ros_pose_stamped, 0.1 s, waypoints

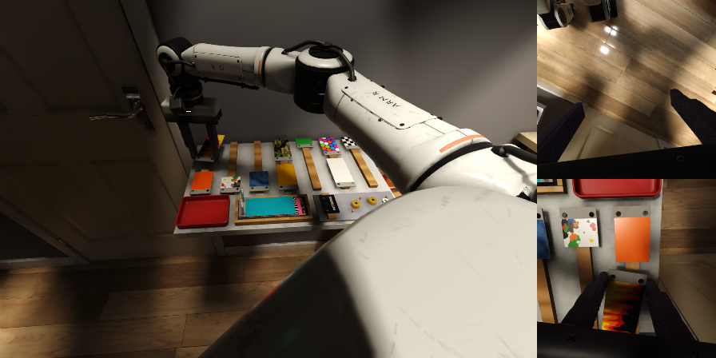R 620 -225 63, 1 -1 -100, 72 69 0, 55. L 405 245 254, 0 0 -100, 0 100 0, 128. Base. Head -40 46. Camera 131 -52 460, 53 -45 -72, -65 -76 0
right_pose: {position: {x: 0.6197, y: -0.2253, z: 0.0627}, orientation: {x: 0.394, y: 0.919, z: -0.003, w: 0.004}}
right_gripper: {position: 0.0554}
left_pose: {position: {x: 0.4054, y: 0.2454, z: 0.2543}, orientation: {x: 0.000, y: -1.000, z: 0.000, w: 0.000}}
left_gripper: {position: 0.1280}
base: {forward: 0.0000, left: 0.0000, turn_left: 0.000}
head: {pan: -0.706, tilt: 0.801}

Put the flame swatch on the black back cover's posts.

right_pose: {position: {x: 0.6024, y: -0.2260, z: 0.0792}, orientation: {x: 0.458, y: 0.889, z: -0.002, w: 0.001}}
right_gripper: {position: 0.0444}
left_pose: {position: {x: 0.4053, y: 0.2454, z: 0.2544}, orientation: {x: 0.000, y: -1.000, z: 0.000, w: 0.000}}
base: {forward: -0.0001, left: -0.0003, turn_left: 0.001}
